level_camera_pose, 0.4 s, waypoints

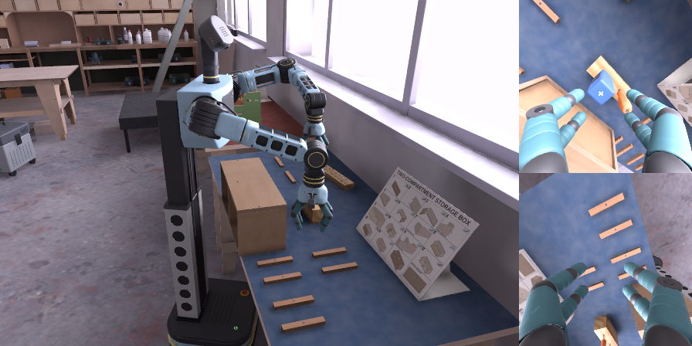R 150 620 951, 0 100 0, -99 0 16, 50, tips 19 -34 131, 19 33 131, -19 33 131, -19 -33 131. L 223 611 1485, 0 100 -1, 86 -1 -52, 56, tips 18 36 131, 19 -36 131, -19 -36 131, -19 36 131. Base. Camera 1735, 0 43 90, 100 1 0
R537655488500600500401500516050t500500500i500500500m500500500r500500500 L556653621500600499586499448056t500500500i500500500m500500500r500500500 B500500500

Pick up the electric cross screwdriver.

R537655488499600500401499517051r500499500 L555657622500600499586499448056m500499500 B501500500
